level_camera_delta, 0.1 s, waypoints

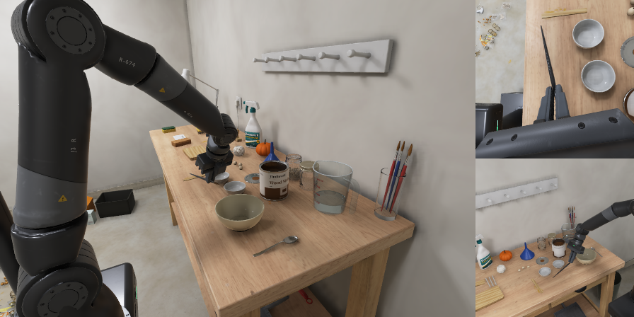R -116 367 757, -28 87 41, 81 -1 59, 6. Camera 472, -2 37 93, 100 6 0

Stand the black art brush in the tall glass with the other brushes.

R556449485484491486494
